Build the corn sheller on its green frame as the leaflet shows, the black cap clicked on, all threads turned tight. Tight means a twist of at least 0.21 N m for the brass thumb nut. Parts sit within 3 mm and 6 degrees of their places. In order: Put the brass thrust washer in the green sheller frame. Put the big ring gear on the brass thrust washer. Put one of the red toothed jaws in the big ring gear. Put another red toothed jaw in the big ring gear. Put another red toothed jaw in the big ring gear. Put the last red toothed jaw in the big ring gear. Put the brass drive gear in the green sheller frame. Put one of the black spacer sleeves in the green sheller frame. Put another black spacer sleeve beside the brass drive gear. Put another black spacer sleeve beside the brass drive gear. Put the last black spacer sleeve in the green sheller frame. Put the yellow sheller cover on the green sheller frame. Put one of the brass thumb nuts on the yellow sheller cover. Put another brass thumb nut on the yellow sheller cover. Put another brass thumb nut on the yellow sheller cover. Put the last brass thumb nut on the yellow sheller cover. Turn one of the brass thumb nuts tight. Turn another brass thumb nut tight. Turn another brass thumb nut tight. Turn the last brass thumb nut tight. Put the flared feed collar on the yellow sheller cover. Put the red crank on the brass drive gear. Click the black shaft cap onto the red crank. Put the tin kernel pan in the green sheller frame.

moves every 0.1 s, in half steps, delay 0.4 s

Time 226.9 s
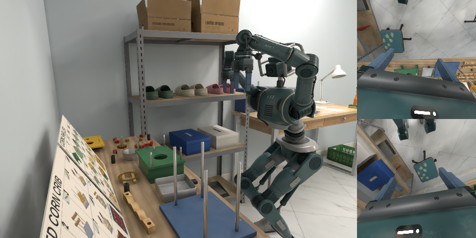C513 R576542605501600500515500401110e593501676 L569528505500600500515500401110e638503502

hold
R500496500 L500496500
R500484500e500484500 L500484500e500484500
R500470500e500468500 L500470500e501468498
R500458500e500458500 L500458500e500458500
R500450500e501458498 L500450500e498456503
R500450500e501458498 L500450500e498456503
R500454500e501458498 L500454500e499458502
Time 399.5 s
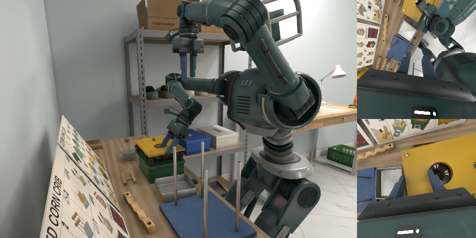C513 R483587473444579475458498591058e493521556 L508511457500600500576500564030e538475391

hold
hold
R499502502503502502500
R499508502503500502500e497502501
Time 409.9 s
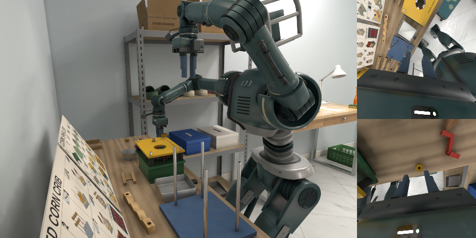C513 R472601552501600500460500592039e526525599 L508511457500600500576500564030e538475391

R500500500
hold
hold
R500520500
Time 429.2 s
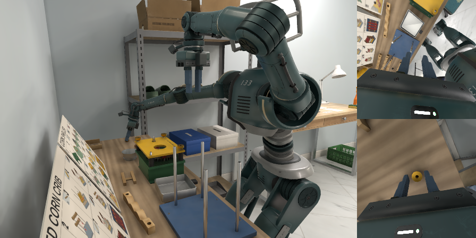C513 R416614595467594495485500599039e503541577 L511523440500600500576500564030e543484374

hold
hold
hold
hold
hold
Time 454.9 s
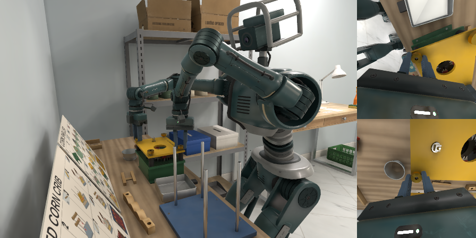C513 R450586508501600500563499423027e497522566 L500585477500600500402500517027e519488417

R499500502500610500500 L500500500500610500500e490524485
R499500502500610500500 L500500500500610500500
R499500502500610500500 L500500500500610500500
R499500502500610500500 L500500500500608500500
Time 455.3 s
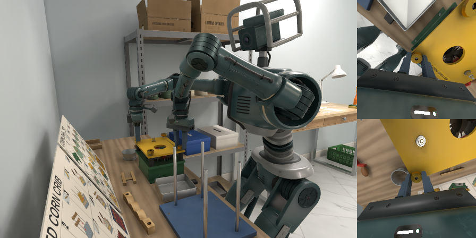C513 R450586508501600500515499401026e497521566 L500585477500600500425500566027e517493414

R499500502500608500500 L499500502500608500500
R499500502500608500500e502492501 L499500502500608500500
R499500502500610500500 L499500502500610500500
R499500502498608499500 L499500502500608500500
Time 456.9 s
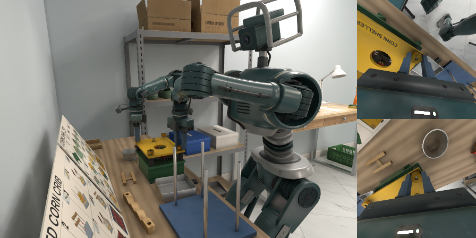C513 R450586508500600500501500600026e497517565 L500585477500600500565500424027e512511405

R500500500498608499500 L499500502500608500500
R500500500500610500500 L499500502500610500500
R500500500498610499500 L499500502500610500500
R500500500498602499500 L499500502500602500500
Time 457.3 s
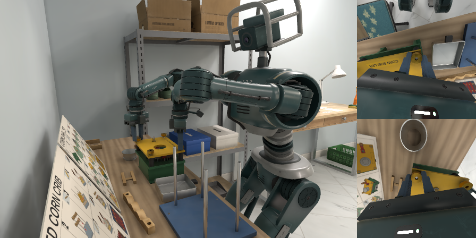C513 R450586508500600500574500567026e497516565 L500585477500600500488500401027e511515404

R500500500501564498500 L499500502502564501500
R500500500501522498500 L499500502502522501500
L499500502500504500500
hold
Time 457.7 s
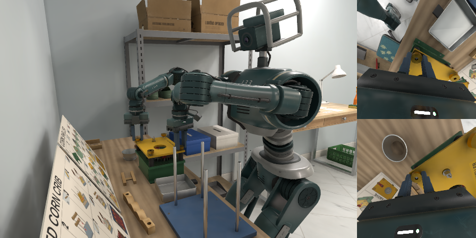C513 R450586508500600500600500492026e497513564 L500585477500600500419500441027e511517404

hold
R500500500498500499510 L499500502500500500510
L499500502500500500509
hold
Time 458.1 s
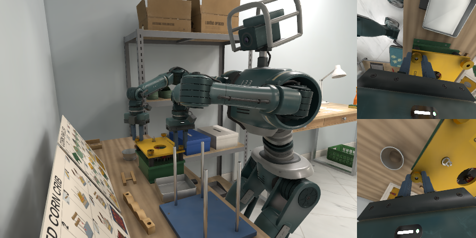C513 R450586508501600501593500464026e497513564 L500585477500600500406500467027e511518404

hold
R500500500500492500500 L501500498500492500500
R500500500500454500500 L501500498500454500500e502488501
R500500500500414500500 L500500500500412500500
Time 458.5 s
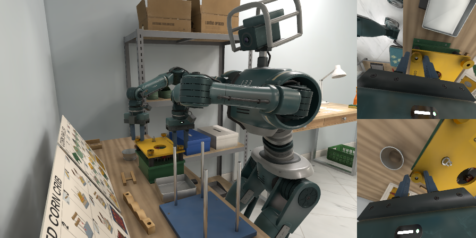C513 R450586508501600500593499464036e497513564 L500585477500600500406500467036e511518404

R500500500500396500500e498504499 L502500501500394500500
R499502502500392500500 L500500500500392500500
R500500500500392500500 L500500500500392500500
R502500501500392500500 L500500500500392500500
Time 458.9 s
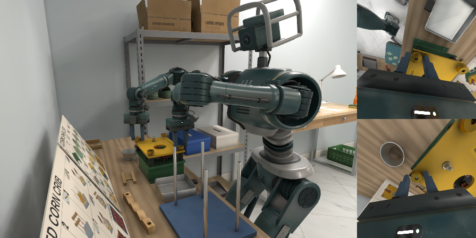C513 R450586508501600500599499487036e497513564 L500585477500600500416500445036e511517404

R500500500500392500500 L500500500500392500500
R500500500500392500500 L500500500500392500500e502484508
R499500502500390500500e500502500 L500500500500390500500
R499500502500390500500 L500500500500390500500
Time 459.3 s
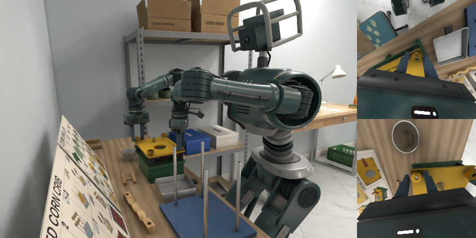C513 R450586508502600500577499564036e497515564 L500585477500600500483500401036e511515404

R500500500499390502500 L501500498500390500500
R500500500500392500500 L500500500500392500500
R500500500500390500500 L500500500500390500500
R501500498500392500500e500502500 L500500500500390500500e503480507
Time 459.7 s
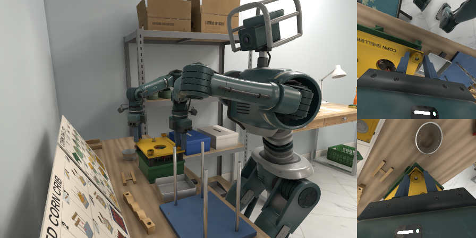C513 R450586508501600501506499600036e497517565 L500585477500600499561499421036e512511405

R500500500500392500500 L500500500500390500500
R500500500500390500500 L500500500500392500500
R500502500500390500500 L500500500500392500500
R500500500500390500500 L500500500500390500500e507476509
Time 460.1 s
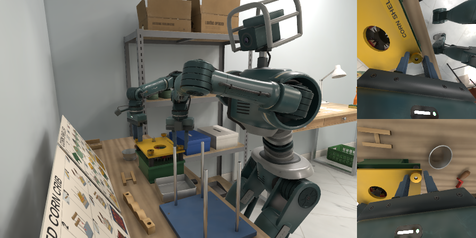C513 R450586508501600501431500572036e497518565 L500585477501600499600499490036e512509406

R500500500500390500500 L502500501500390500500
R500500500500392500500e500500500 L500500500500392500500
R500500500500394500500 L500500500500392500500
R499498497500390500500 L500500500500390500500
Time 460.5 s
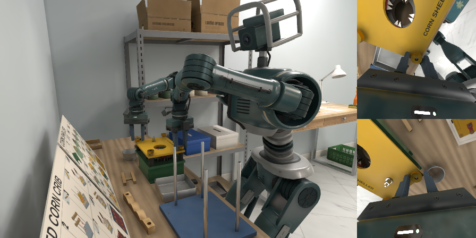C513 R450586508500600501400500498036e497520566 L500585477501600500575499566036e513505407

R500500500500390500500 L500498500498392499500
R500500500500392500500 L500500500498392499500e510470518
R500500500500392500500 L500500500500392500500
R500500500500390500500 L500500500500390500500
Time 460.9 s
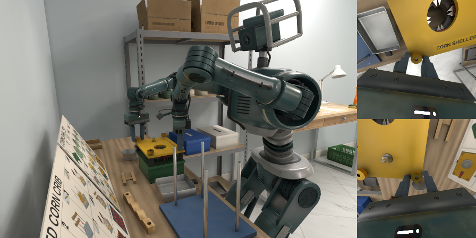C513 R450586508500600500426500433036e497520566 L500585477501600500512500599036e515500410

R500500500502390501500e500500500 L500500500500390500500
R500500500502398501500 L500500500500398500500
R500500500500438500500 L500500500500438500500
L500500500500478500500
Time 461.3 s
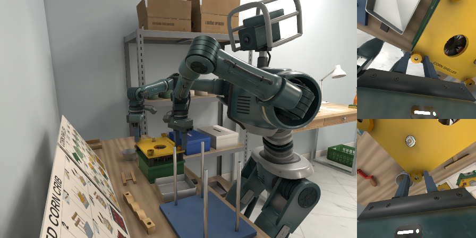C513 R450586508500600499509499400036e497522567 L500585477501600500428500570036e517494413

R500500500500498500500
R500500500500500500477 L500500500500502500478
hold
hold
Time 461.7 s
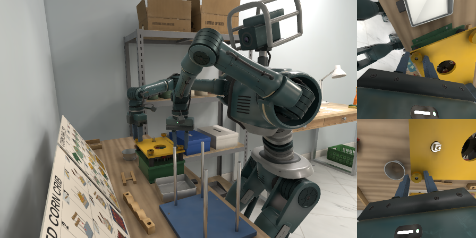C513 R450586508500600500563500422036e497522567 L500585477500600500402500518036e519488417

hold
R500500500500508500500 L498500499500506500500
R500500500500546500500 L500500500500546500500
R500500500500586500500 L500500500500586500500
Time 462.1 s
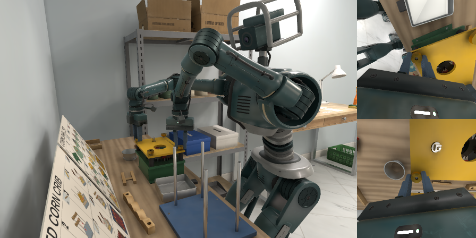C513 R450586508500600500563499422025e497522567 L500585477500600500402500518026e519488417

R499500502500604500500e502492501 L500500500500606500500
R499500502500608500500 L500500500500608500500
R499500502500610500500 L500500500500610500500
R499500502500610500500 L500500500500608500500
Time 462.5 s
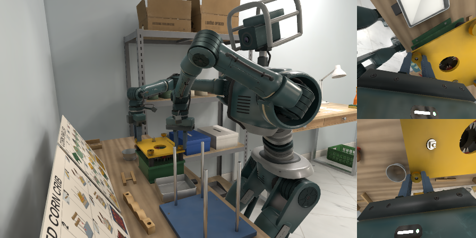C513 R450586508500600500543500410025e497522567 L500585477500600500409500541025e519490416

R499500502500610500500e499492497 L500500500500608500500
R499500502500610500500 L500500500500610500500
R499500502500608500500 L499500502500608500500e493520491
R499500502500608500500 L499500502500608500500
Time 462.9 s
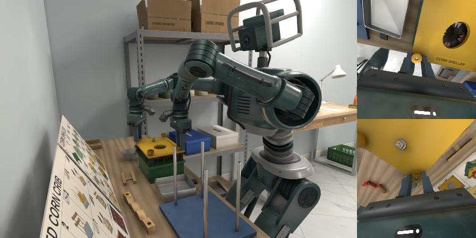C513 R450586508500600500464500407025e497521566 L500585477501600500467500594025e516496412

R499500502500608500500 L499500502500608500500
R499500502500608500500e501490498 L499500502500608500500
R499500502500610500500 L499500502500610500500
R499500502500610500500 L499500502500610500500
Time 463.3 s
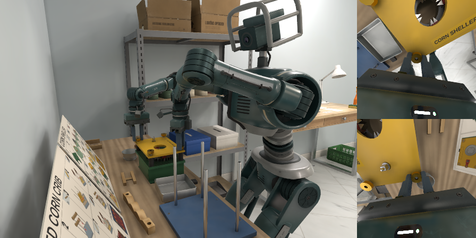C513 R450586508500600501407500464025e496520566 L500585477501600500547500588025e514502409

R501500503500610500500 L499500502500610500500e498512496
R501500503500608500500 L499500502500608500500
R501500503500610500500 L499500502500608500500
R501500503500610500500e499490497 L499500502500608500500
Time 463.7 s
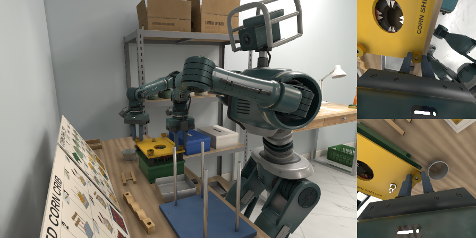C513 R450586508501600501410500544025e496519565 L500585477500600499597500526025e513507407

R501500503500608500500 L501500503500610500500
R501500503502608501500 L501500503500610500500
R502500501502610501500 L501500503500610500500
R502500501500608500500 L502500501500608500500e499508497
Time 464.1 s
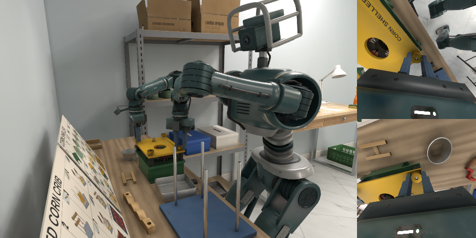C513 R450586508501600501471500596025e496518565 L500586477500600499585500447025e512510406

R502500501500610500500 L502500501500610500500
R502500501500610500500e500486496 L502500501500610500500
R500500500500608500500 L502500501500610500500
R500500500500608500500 L502500501500608500500
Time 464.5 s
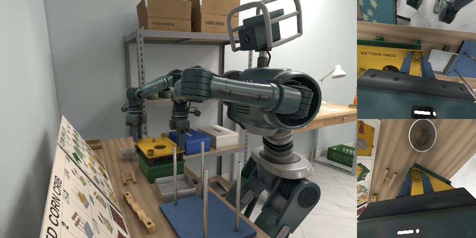C513 R450586508501600500550499587025e497517565 L500586477500600500519500402025e511514405

R500500500500608500500 L500500500500608500500
R500500500500600500500 L500500500500600500500
R500500500500564500500 L500500500500562500500e500500500
L500500500500524500500
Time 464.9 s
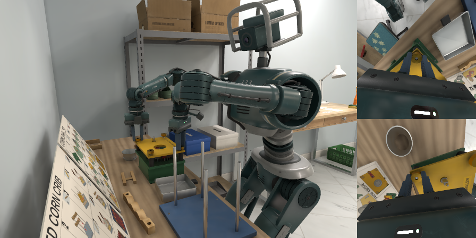C513 R450586508501600500595499532025e497514564 L500586477500600500449500414025e511516404

hold
R500500500500500500500
R500500500500500500511 L500500500500498500511
hold
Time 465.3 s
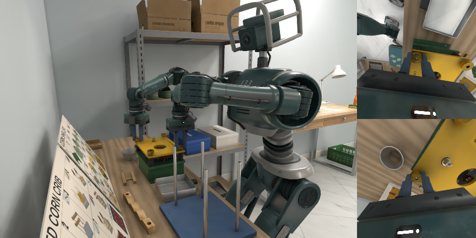C513 R450586508501600500593499464025e497513564 L500586477500600500406500466025e511518404

hold
hold
R500500500500492500500 L500500500500494500500
R500500500500454500500 L500500500500456500500
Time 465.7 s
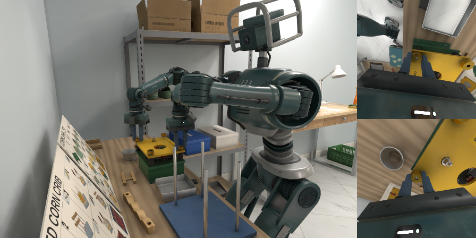C513 R450586508501600500593499464030e497513564 L500586477500600500406500466030e511517404

R500500500500414500500 L500500500500414500500
R500500500500394500500e501504503 L500500500500394500500
R499502502499392502500 L500500500501390498500
R500500500499392502500 L500500500501390498500
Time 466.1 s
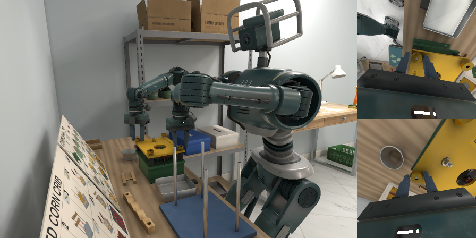C513 R450586508501600500596499470036e497513564 L500586477500600500408500460036e511517404

R500500500500392500500 L500500500500390500500e502484504
R500500500502392501500 L500500500500392500500
R500500500499392502500 L500500500501392498500
R500500500500392500500e501504503 L500500500501394498500
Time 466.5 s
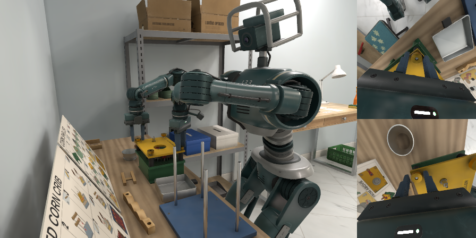C513 R450586508501600500589500546036e497515565 L500586477500600500464500407036e511516404

R500500500500390500500 L500500500500392500500
R500500500500392500500 L500500500500392500500
R500502500499392502500 L502500501500392500500e503482507
R500500500499392502500 L500500500500390500500
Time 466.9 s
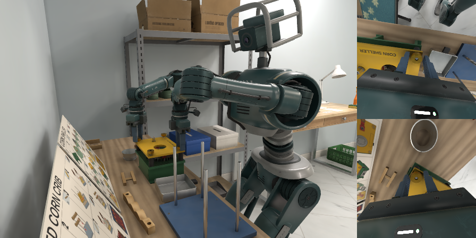C513 R450586508501600500527500596036e497517565 L500586477500600501543500410036e512513404

R500498500500392500500e500500500 L500500500501392498500
R500500500500390500500 L500500500501390498500
R500500500500392500500 L500500500500392500500
R500502500500392500500 L500500500500392500500e506478510
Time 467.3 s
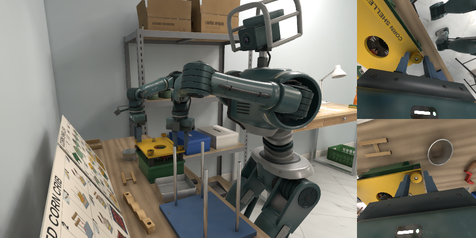C513 R450586508501600500448501585036e497519566 L500586477500600500595500470036e512510405

R500500500499392502500 L500500500500392500500
R500500500499392502500 L500500500500392500500
R500500500500392500500e502496501 L500500500500392500500
R500500500500392500500 L500500500501390498500
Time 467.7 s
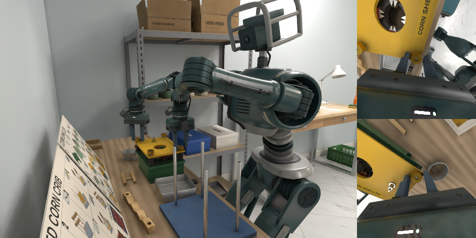C513 R450586508501600500402501519036e497520566 L500586477500600501587500550036e513507406

R500498500500392500500 L500498500500392500500
R500500500500390500500 L500500500500392500500
R500500500500390500500 L500500500500392500500e510470518
R500502500500392500500 L500500500501390498500
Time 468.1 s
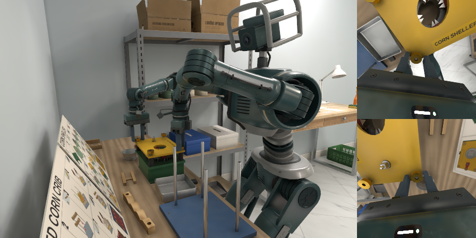C513 R450586508501600500419501441036e497520566 L500586477500600500523500597036e514502409

R500500500499392502500 L500500500500392500500
R500500500499392502500 L500500500500392500500
R500500500500400500500e500500500 L500500500500400500500
R500500500500436500500 L500500500500436500500
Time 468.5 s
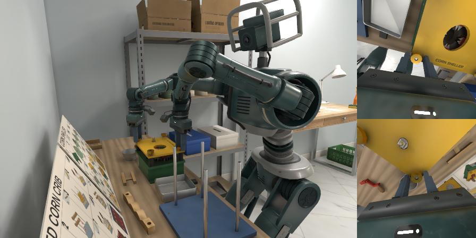C513 R450586508501600500488500401036e496522566 L500586477500600500444500583036e516497411

L500500500500478500500
R500500500500496500500
R500500500500500500478 L500500500501500498478
hold
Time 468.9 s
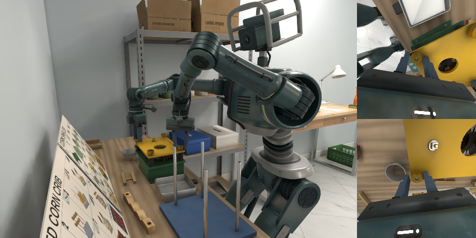C513 R450586508501600500559499419036e497523566 L500586477499600500402500522036e518491416

L500500500500500500500
hold
R500500500500508500500 L498500499500508500500
R500500500500546500500 L500500500500546500500
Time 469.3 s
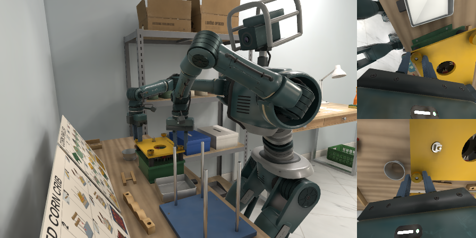C513 R450586508501600500563499422027e497523566 L500586477500600500402500517027e518490416

R500500500500586500500 L500500500499586502500
R500500500501604498500 L500500500499606502500
R499500502501608498500e501488498 L500500500500608500500
R499500502500610500500 L498500499500608500500
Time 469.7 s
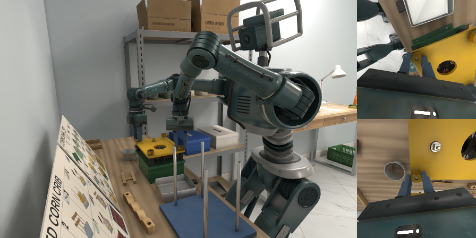C513 R450586508501600500557499418027e497523566 L500586477500600500403500524026e518490416

R499500502500610500500 L497500501502610501500
R499500502500610500500 L499500502502610501500
R499500502501608498500 L499500502502608501500
R499500502501608498500 L499500502502608501500e496516491
